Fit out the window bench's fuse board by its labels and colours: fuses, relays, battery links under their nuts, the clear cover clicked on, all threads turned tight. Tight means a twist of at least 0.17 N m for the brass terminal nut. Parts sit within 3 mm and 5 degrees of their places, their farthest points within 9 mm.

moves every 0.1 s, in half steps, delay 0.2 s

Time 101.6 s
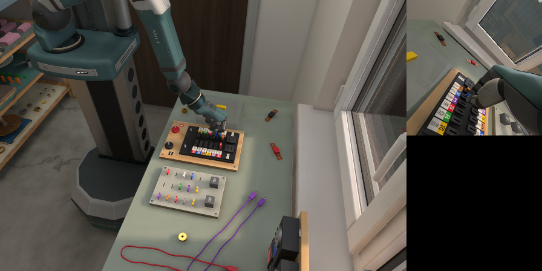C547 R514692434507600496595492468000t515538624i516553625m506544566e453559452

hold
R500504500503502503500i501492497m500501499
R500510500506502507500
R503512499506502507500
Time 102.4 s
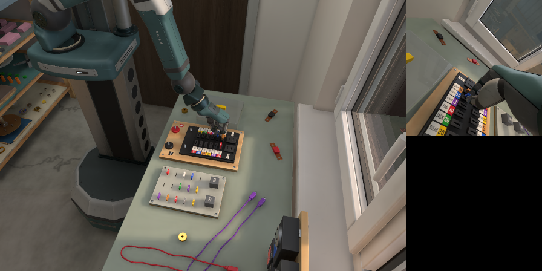C547 R515693433502600499594498466000t515537624i517553625m506545563e454560452

R498502499
R498506499
R498506499
R497506501
hold
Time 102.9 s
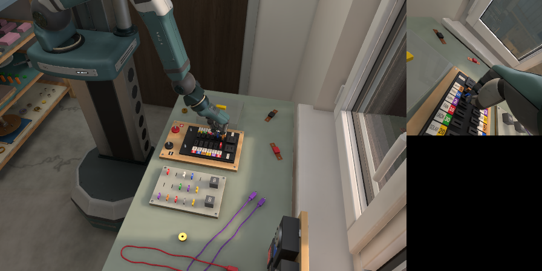C547 R515694433502600499594498466000t515538624i517553625m506545563e454560451

hold
hold
R497508501t502514495i502486494
R497510501t503520492i504480491
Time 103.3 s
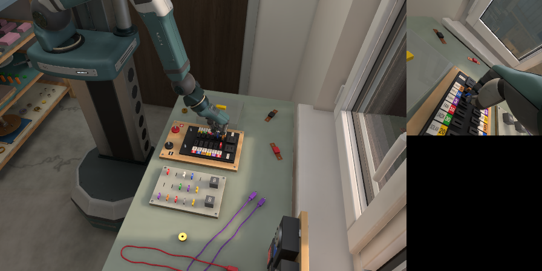C547 R515694433502600499594498466000t515538624i517553625m506545563e454561451

hold
hold
R497510503t505530486i506471483
R497512503t506536480i508465477
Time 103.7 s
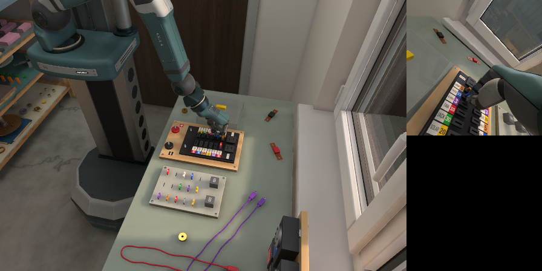C547 R515694433502600499594498466000t514538624i517552625m506545563e454561451

R495514502t506537479i508465476
R495514502i508464476
R492518503t507536480
R491522505
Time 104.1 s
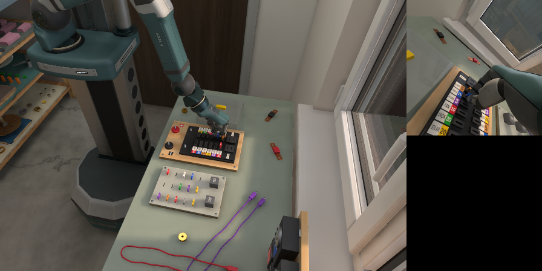C547 R515695433503600499594497466000t513540623i517552625m506545563e454561451

R489526504
R488530503
hold
hold
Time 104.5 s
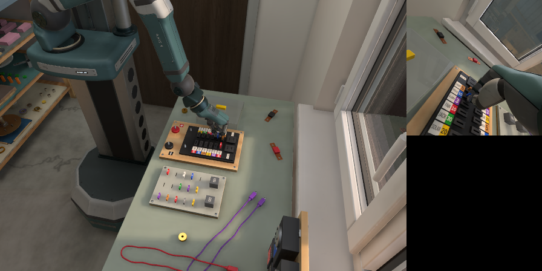C547 R515695433503600498594496466000t513540623i517553625m506545563e455562451

R492516503
R495508502
hold
hold
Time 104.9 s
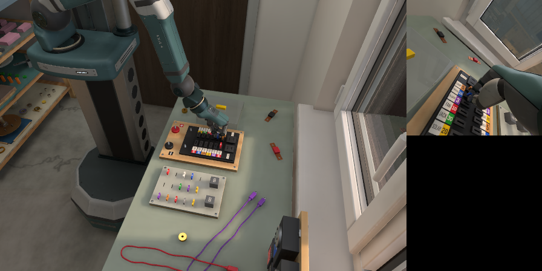C547 R515696433503600499594497466000t512541623i517553625m506545563e455562451

R497506503t507533482i507466479
R499504502t506527487i505472484m500501499
R499504502t505520491i504478489
R499502502t504513496i502486494
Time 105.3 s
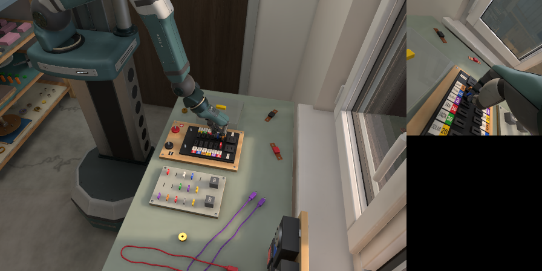C547 R515696433502600499594497466000t512540623i517553625m506545563e455562451

Rt503509497i501490496
R498502504t503507498i501492497
Rt503506498i501494498
Rt503504499i501495498m500499501
